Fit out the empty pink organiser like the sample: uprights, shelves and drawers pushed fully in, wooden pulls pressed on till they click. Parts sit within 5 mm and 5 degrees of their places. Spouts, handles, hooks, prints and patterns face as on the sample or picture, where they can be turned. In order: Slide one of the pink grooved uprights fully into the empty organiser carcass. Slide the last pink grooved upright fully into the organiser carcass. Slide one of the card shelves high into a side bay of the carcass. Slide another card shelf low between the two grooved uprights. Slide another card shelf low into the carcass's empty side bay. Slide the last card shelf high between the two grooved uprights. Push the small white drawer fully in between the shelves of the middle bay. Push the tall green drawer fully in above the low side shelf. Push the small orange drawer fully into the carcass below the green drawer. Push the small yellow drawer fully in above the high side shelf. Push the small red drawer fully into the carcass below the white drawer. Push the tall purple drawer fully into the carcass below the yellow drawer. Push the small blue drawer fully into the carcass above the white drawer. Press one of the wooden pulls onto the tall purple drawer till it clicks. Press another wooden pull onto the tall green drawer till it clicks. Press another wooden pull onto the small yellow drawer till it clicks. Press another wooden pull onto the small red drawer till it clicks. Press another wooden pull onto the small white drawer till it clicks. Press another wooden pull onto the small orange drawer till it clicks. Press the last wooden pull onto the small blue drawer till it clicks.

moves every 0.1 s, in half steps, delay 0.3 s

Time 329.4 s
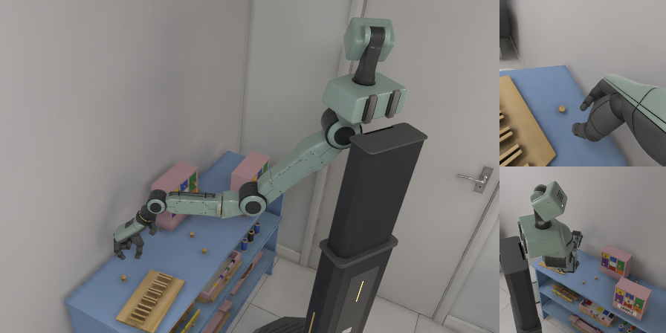C534 R409820554506599489400505496019t519530649i520583650m508553589r486549579e521752568

R490522484489514506500
R495514489493508503500
hold
R500500500
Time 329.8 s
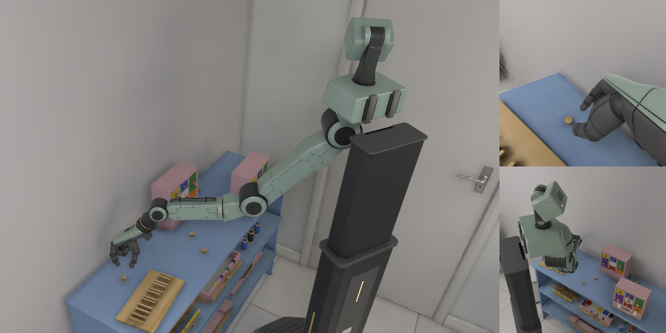C534 R405825549497597476401500512019t519530649i520583650m508553589r486549579e521752567

hold
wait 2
R500508498
R501518494
R501528492
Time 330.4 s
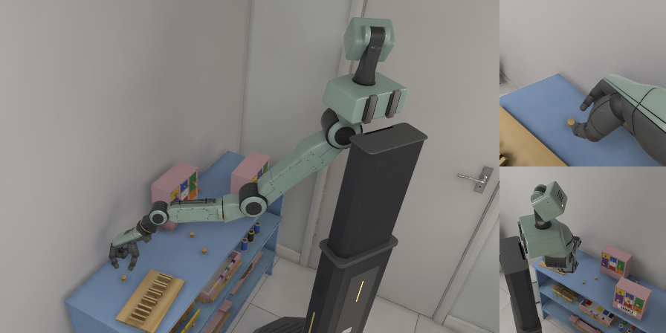C534 R405826548497597474401500513019t519530649i520583650m508553589r486549579e521752567

R501534490500500502500
R499534492
R499528494
R499520496
